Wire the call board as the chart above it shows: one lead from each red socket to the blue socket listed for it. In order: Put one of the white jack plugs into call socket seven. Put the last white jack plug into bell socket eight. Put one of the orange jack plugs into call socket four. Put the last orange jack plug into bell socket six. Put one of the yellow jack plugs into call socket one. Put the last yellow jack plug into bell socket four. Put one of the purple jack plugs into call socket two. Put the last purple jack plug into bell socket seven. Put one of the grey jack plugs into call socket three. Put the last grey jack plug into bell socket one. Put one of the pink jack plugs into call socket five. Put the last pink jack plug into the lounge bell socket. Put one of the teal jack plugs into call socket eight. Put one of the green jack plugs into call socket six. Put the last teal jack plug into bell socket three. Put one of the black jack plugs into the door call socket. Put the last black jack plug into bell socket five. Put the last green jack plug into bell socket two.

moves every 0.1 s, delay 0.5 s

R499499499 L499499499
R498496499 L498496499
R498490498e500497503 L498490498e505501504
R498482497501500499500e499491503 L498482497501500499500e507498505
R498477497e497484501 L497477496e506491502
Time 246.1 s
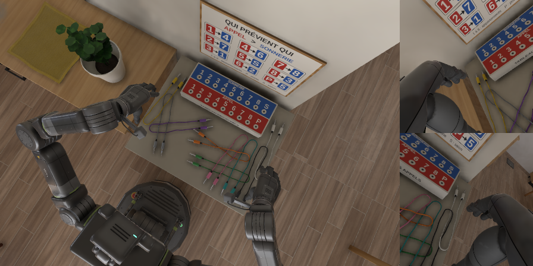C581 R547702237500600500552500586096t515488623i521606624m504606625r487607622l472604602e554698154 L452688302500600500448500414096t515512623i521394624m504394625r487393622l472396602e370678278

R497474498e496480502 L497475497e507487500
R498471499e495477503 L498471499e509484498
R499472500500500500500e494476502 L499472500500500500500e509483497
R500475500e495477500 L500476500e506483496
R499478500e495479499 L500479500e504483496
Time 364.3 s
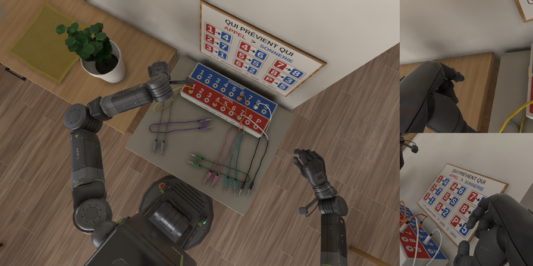C581 R588714264465560572473420554011t517529606i518565608m506543574r490541566l479539560e586673154 L462721342493600503517505402071t515512623i515397624m506457574r490460566l478461560e396694291

L497520502510479490500
L498520501510480491500
L499518500510481492500
L500515500509483494500
L500513500508486495500
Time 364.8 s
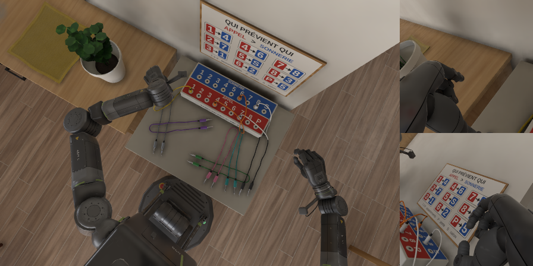C581 R588714264465560572473420554011t517529606i518565608m506543574r490541566l479539560e586673154 L459732345514597518558506419071t515512623i515397624m506457574r490460566l478461560e393700288

L500510499506490497500
L500504499503494499500
hold
hold
L499499499
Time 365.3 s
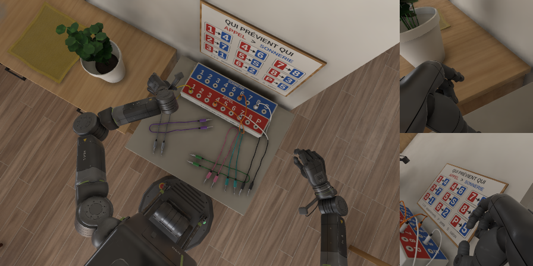C581 R588714264465560572473420554011t517529606i518565608m506543574r490541566l479539560e586673154 L458743347519589541584507446071t515512623i515397624m506457574r490460566l478461560e397709286

L500500500
L502500504
L506500509e508497503
L509500514
L511501517
L512502520
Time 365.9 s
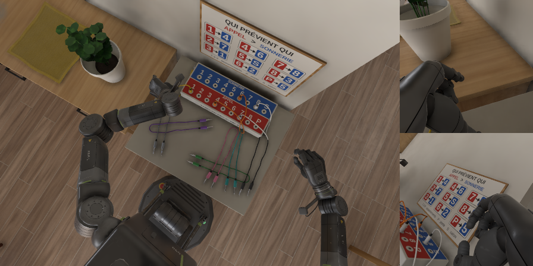C581 R588714264465560572473420554011t517529606i518565608m506543574r490541566l479539560e586673154 L458745347516587547589508455071t515512623i515397624m506457574r490460566l478461560e400711286

L513501521501500499500
L513501522
L513501522
L513502521
L513502521
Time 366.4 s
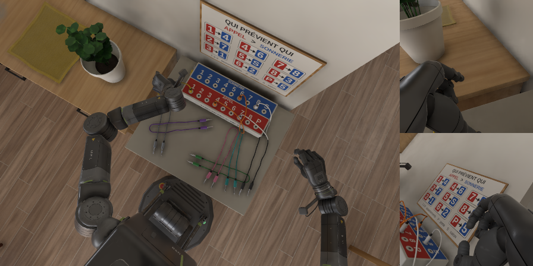C581 R588714264465560572473420554011t517529606i518565608m506543574r490541566l479539560e586673154 L462746353516587547589508455071t515512623i515397624m506457574r490460566l478461560e405711287

L513501520
L512502518
L511504513
L510506509
L507508502e513497499
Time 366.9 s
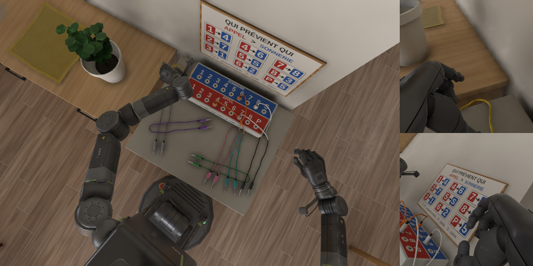C581 R588714264465560572473420554011t517529606i518565608m506543574r490541566l479539560e586673154 L469748365517586547589507455071t515512623i515397624m506457574r490460566l478461560e417711289

L504510497
L502510497
L500510498
L497507500
L495506501
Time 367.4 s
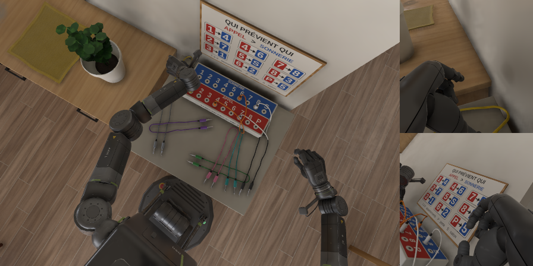C581 R588714264465560572473420554011t517529606i518565608m506543574r490541566l479539560e586673154 L476750374517586548589507455071t515512623i515397624m506457574r490460566l478461560e430709289

L492505502
L489506502
L486505504t498497501
L485504505
L484503506t494493502
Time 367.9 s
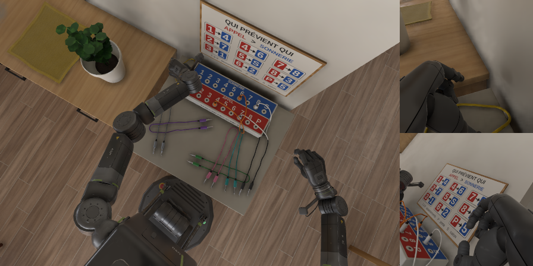C581 R588714264465560572473420554011t517529606i518565608m506543574r490541566l479539560e586673154 L477756374517586548589507455071t515512623i515397624m506457574r490460566l478461560e431710288

L485502504t494494501
L492495501500501501500t499499500
L499492497500502500500t501494501i500503501
L503490494500503499500t502489501i500508501
L504490491499503499500t501486500i500512501
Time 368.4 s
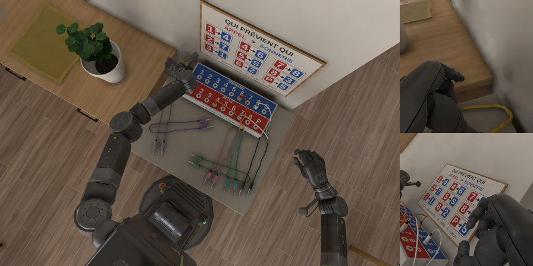C581 R588714264465560572473420554011t517529606i518565608m506543574r490541566l479539560e586673154 L472757376518586548589506455074t519516622i515397624m506457574r490460566l478461560e428710288

L504491487499503499500t500488494i500511497
L504494485499504498500t500488487i500510491
L504496483499504498500t500489484i500511484
L504497483499504498500t501491488i501510485
L504499483499504498500t501489494i501510491
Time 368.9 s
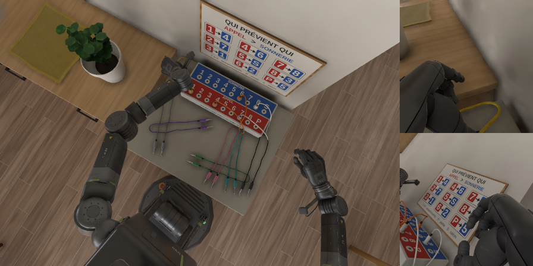C581 R588714264465560572473420554011t517529606i518565608m506543574r490541566l479539560e586673154 L469756376519586547588507453061t515505624i515401626m506457574r490460566l478461560e423710288

L503500484499504499500t501490498i501510497e489500500
L503500485499504499500t501489499i501511500
L502500487499503499500t500500499i500502499
L502501490499503499500t501492497i502508496m500500498r500500498l501500498
L501500492t500503500i500503500m500499500r500500501l501500500
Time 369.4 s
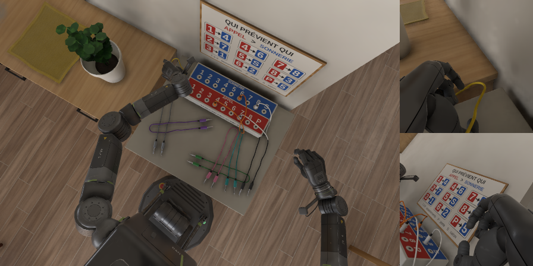C581 R588714264465560572473420554011t517529606i518565608m506543574r490541566l479539560e586673154 L472753368525586544584503447031t516485609i516421610m506457574r490460566l478461560e417712288

Lt500499500m500500501r500500501
Lt500501501m500500501
Lt501490497i502510496m500500498r500500498l500500498
L500499499t502482492i504518490m500500497r500500497
Lt502485494i503515493m500500497r500500497l500500497
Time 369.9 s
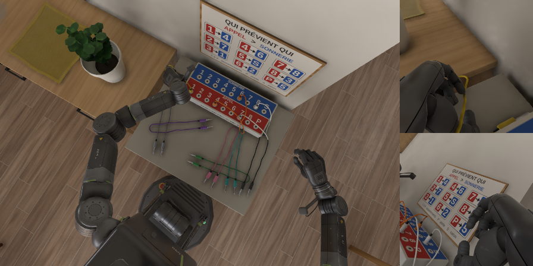C581 R588714264465560572473420554011t517529606i518565608m506543574r490541566l479539560e586673154 L474754361529587541581501441014t517474606i517433606m506457574r490460565l479461559e411712287

Lt501494499i501505499m500500497r500500497l501500497
Lt500499501i499502501m500500497r500500497
Lt500500501i499501501m500500497r500500497l501499498
Lt500500501i499501501m500500497r500500497l500500498
Lt500500501i500501501m500500497l500500498
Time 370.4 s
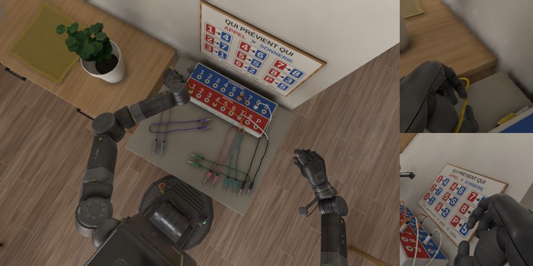C581 R588714264465560572473420554011t517529606i518565608m506543574r490541566l479539560e586673154 L474754360529587540581500441005t518468604i519441605m506456573r490460565l479461559e411713287

Lt500500501i500500501m500500497r500499498l500499498
Lt500500501i500500501l500499499
Lt500505502i499495502m500500502r500500501l500500501
Lt499511501i498486501r500501504
Lt499516501i498481501m500500508r499498505l500501505
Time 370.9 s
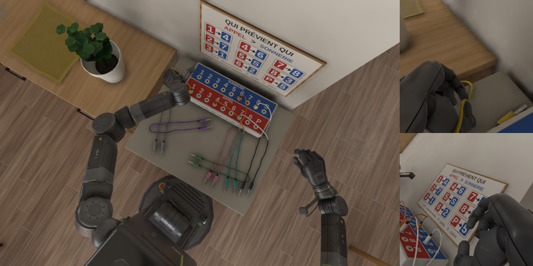C581 R588714264465560572473420554011t517529606i518565608m506543574r490541566l479539560e586673154 L474754360529587540581500441000t518462604i519446605m506456568r490460560l479460554e411713287

Lt499512500i498485500r499500506
Lt499507500m500500506r500499503
Lt499506500r500500502l500500502
Lm500500501r500500501
L501497498t498508501i500497500r500501501
